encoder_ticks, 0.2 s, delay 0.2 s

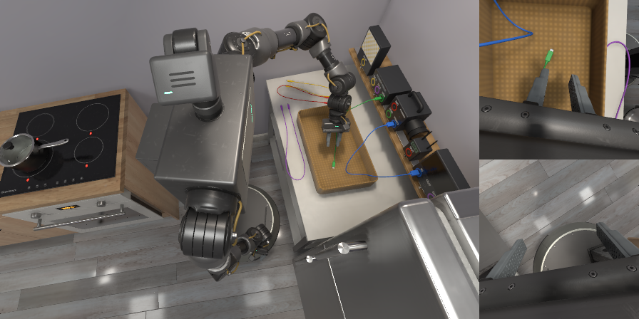R joints -8 10 -49 57 7 -72 -44, 120 -250 621, -27 -40 -88, -96 11 24, 110. L joints 63 49 -101 93 -39 0 40, 474 258 917, 7 -46 -89, -100 -6 -4, 32. Torso joints 936. Base. Camera 197 -327 1968, -13 41 -90, 99 11 -9
1960,2167,1495,2699,2132,1224,1549,110,2765,2603,901,3104,1608,2050,2504,32,936,0,0,2048

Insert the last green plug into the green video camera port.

1959,2168,1494,2699,2133,1224,1549,110,2673,2531,923,2829,1712,2342,2391,32,937,0,0,2048
